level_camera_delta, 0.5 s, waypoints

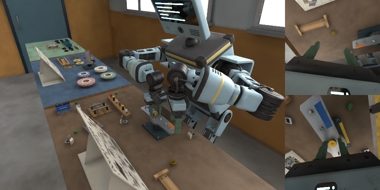R 51 604 928, 0 100 0, 96 0 28, 35. L 114 472 644, 0 100 -1, -4 1 100, 80. Base. Camera 701, -2 47 88, 100 3 0

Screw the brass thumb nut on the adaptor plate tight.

R500500500500561500465 L500500500 B500500500
